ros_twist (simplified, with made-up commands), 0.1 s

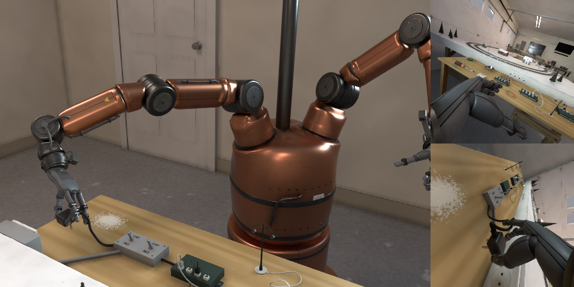R 372 -715 833, 25 -25 -94, 76 64 3, 48, tips 6 21 105, 29 99 98, 4 65 107, -15 122 82. L 523 113 936, 5 -94 -35, -100 -4 -3, 81, tips 13 10 103, 18 -89 104, 3 -89 105, -11 -90 102. Camera 1307 -566 1358, -91 22 -36, 23 97 0

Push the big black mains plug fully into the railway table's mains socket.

right_twist: {linear: {x: 0.000, y: 0.000, z: 0.000}, angular: {x: 0.00, y: 0.00, z: 0.00}}
right_gripper: {position: 0.034}
right_thumb: {thumb_x: 0.000, thumb_y: 0.000, thumb_z: 0.000}
right_index: {index_x: 0.000, index_y: 0.000, index_z: 0.000}
right_middle: {middle_x: 0.000, middle_y: 0.000, middle_z: 0.000}
right_ring: {ring_x: 0.000, ring_y: 0.000, ring_z: 0.000}
left_twist: {linear: {x: 0.000, y: 0.000, z: 0.000}, angular: {x: 0.00, y: 0.00, z: 0.00}}
left_gripper: {position: 0.081}
left_thumb: {thumb_x: 0.000, thumb_y: 0.000, thumb_z: 0.000}
left_index: {index_x: 0.000, index_y: 0.000, index_z: 0.000}
left_middle: {middle_x: 0.000, middle_y: 0.000, middle_z: 0.000}
left_ring: {ring_x: 0.000, ring_y: 0.000, ring_z: 0.000}
